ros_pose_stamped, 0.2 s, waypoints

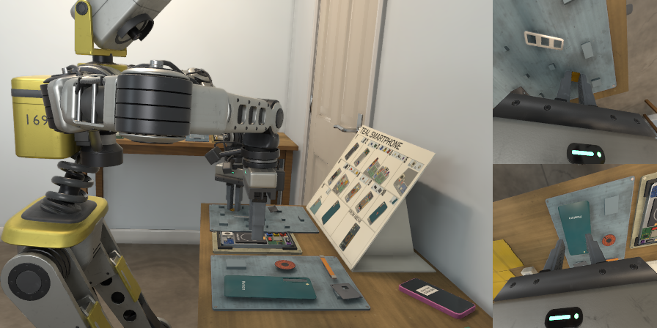R 374 -218 127, 0 0 -100, -6 100 0, 40. L 345 255 14, 0 -1 -100, -86 51 0, 15. Base. Camera 308 -992 423, 5 97 -22, 100 -4 5
right_pose: {position: {x: 0.3738, y: -0.2182, z: 0.1273}, orientation: {x: -0.029, y: 1.000, z: -0.001, w: 0.002}}
right_gripper: {position: 0.0398}
left_pose: {position: {x: 0.3449, y: 0.2547, z: 0.0137}, orientation: {x: 0.494, y: -0.869, z: 0.002, w: 0.002}}
left_gripper: {position: 0.0145}
base: {forward: 0.0000, left: 0.0000, turn_left: 0.000}

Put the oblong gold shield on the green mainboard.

right_pose: {position: {x: 0.3739, y: -0.2182, z: 0.1276}, orientation: {x: -0.029, y: 1.000, z: 0.000, w: 0.002}}
left_pose: {position: {x: 0.3500, y: 0.2436, z: 0.0276}, orientation: {x: 0.504, y: -0.864, z: 0.002, w: 0.002}}
left_gripper: {position: 0.0125}
